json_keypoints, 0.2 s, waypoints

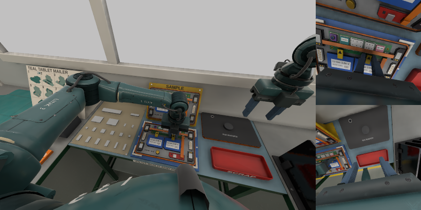R 438 -258 974, 2 0 -100, 0 -100 0, 62. L 420 9 784, 1 0 -100, 0 -100 0, 19. Base. Head 12 43. Camera 110 17 1266, 71 15 -69, 21 -98 0
{"right": {"points": [435.3, -258.0, 1093.5, 438.3, -217.1, 973.5, 438.2, -299.6, 973.7]}, "left": {"points": [419.5, 9.1, 904.0, 420.1, -10.6, 784.0, 420.2, 28.3, 784.0]}, "base": [0.0, 0.0, 0.000], "head": [0.209, 0.758]}

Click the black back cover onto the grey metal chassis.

{"right": {"points": [459.8, -260.0, 1048.4, 465.5, -223.4, 928.7, 466.1, -295.9, 928.5]}, "left": {"points": [419.5, 10.0, 917.0, 419.9, -14.1, 797.0, 420.0, 33.8, 797.0]}}
